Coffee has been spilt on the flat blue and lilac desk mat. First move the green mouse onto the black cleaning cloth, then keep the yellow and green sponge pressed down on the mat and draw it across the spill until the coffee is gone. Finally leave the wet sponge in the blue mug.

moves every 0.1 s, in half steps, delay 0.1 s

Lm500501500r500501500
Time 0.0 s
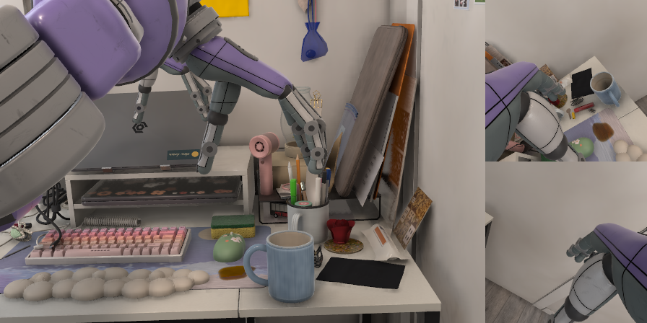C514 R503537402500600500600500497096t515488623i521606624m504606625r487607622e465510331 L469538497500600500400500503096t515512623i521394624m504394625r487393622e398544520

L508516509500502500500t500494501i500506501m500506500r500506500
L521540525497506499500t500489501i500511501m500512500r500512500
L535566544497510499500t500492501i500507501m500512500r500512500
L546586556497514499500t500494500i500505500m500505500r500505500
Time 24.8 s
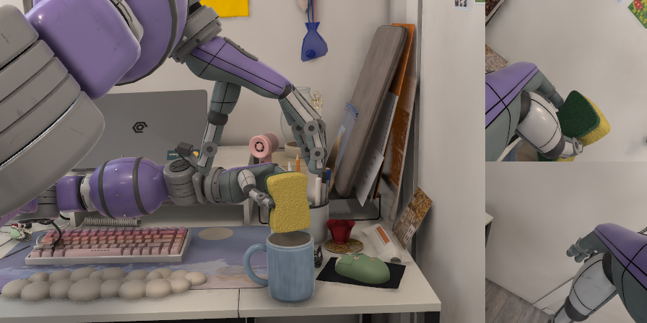C514 R503537402500600500600500497096t515488623i521606624m504606625r487607622e465510331 L516573480545516412411515457024t514481625i514427627m506457572r490460564e398576514

L503536498
L500534500498500501500
L500530500
L500518500
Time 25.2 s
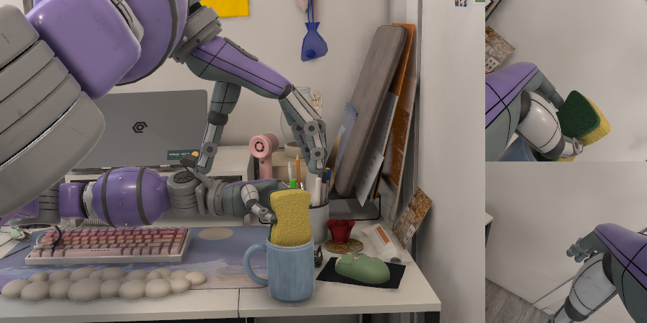C514 R503537402500600500600500497096t515488623i521606624m504606625r487607622e465510331 L516580480544515412411512457024t514481625i514427627m506457572r490460564e399580512

hold
hold
hold
Lt501496499i501506499m500500501r500500501
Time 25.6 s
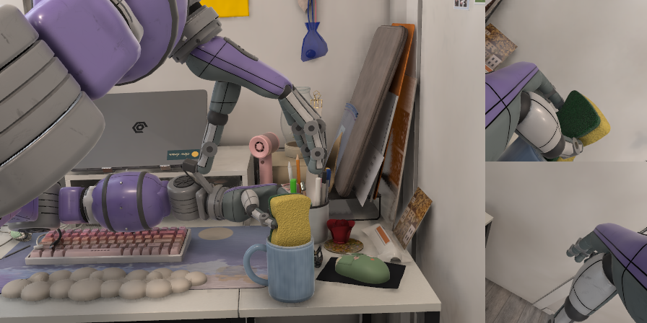C514 R503537402500600500600500497096t515488623i521606624m504606625r487607622e465510331 L516581480544515412411512457024t514481625i514427627m506457572r490460564e399581512

Lt500506500i500494500
Lt501516500i501482500m500500502r500500501
Lt501518500i501480499r500500501
Lt501515499i501483498
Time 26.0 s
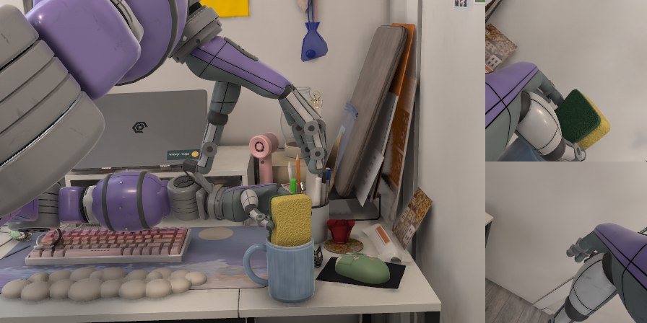C514 R503537402500600500600500497096t515488623i521606624m504606625r487607622e465510331 L516581480544515412411512457047t515495625i515411627m506457574r490460565e399581512

Lt500507499i500492499
Li500498499
Lt500499500
Li500501500
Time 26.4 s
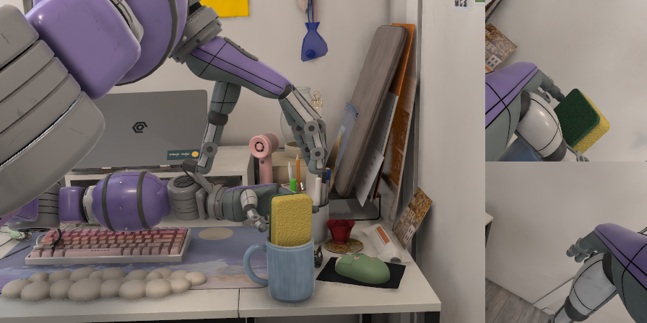C514 R503537402500600500600500497096t515488623i521606624m504606625r487607622e465510331 L516581480544515412411512457057t515502624i515404625m506457574r490460566e399581512

hold
L500498500
hold
hold
